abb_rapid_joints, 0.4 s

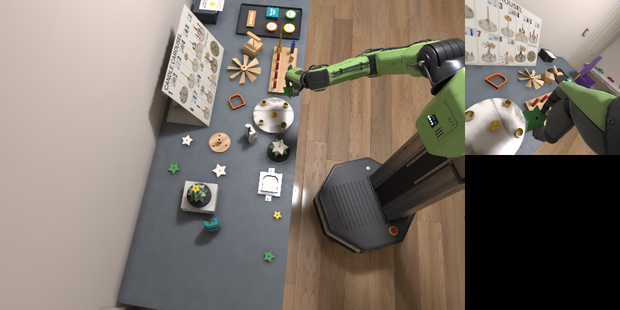R joints 0 36 120 -110 81, 404 -398 944, 4 1 -100, 22 -98 0, 18, tips 16 23 124, 15 67 125, 7 45 63, -10 43 56. Torso joints 778. Base. Camera 761 309 2164, -5 -37 -93, -97 23 -4
MoveAbsJ [-0.5,36.0,120.0,-110.2,81.5], vmax, fine, tool0;
g_MoveTo 17.6;
Set_thumb [15.6,23.4,124.3];
Set_index [15.4,67.1,125.4];
Set_middle [6.7,45.0,63.0];
Set_ring [-9.9,43.0,55.6];
Set_torso [778.3];
Set_base [0.0,0.0,0.0];

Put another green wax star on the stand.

MoveAbsJ [-0.3,35.8,119.9,-110.2,81.3], vmax, fine, tool0;
g_MoveTo 2.5;
Set_thumb [17.2,41.5,120.2];
Set_index [17.7,50.1,120.4];
Set_middle [6.7,45.1,63.1];
Set_ring [-9.9,43.0,55.5];
Set_base [0.0,0.0,4.9];
